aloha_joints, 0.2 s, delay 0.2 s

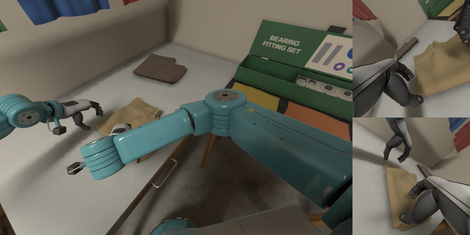R joints 77 -7 -95 99 28 -105 105, 414 103 928, 12 -1 -99, 99 -7 12, 54, tips 15 12 124, 21 82 125, 4 82 125. L joints 71 58 -77 100 66 -41 13, 554 235 928, 10 -7 -99, -83 54 -13, 55, tips 15 -12 124, 21 -82 125, 4 -82 125. Torso joints 319. Base. Head -12 50. Camera 138 -15 1370, 63 -13 -77, -21 -98 0
[1.243, 1.005, -1.339, 1.747, 1.157, -0.709, 0.228, 0.57, 0.015, -0.012, 0.124, 0.021, -0.082, 0.125, 0.004, -0.082, 0.125, 1.349, -0.114, -1.662, 1.732, 0.496, -1.825, 1.830, 0.57, 0.015, 0.012, 0.124, 0.021, 0.082, 0.125, 0.004, 0.082, 0.125, 0.319, 0.000, 0.000, 0.000, -0.208, 0.873]

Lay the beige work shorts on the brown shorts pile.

[1.242, 1.008, -1.338, 1.748, 1.158, -0.706, 0.226, 0.57, 0.015, -0.012, 0.124, 0.021, -0.082, 0.125, 0.004, -0.081, 0.125, 1.349, -0.118, -1.662, 1.728, 0.497, -1.827, 1.829, 0.57, 0.015, 0.012, 0.124, 0.021, 0.082, 0.125, 0.004, 0.082, 0.125, 0.319, -0.006, 0.008, -0.018, -0.208, 0.871]
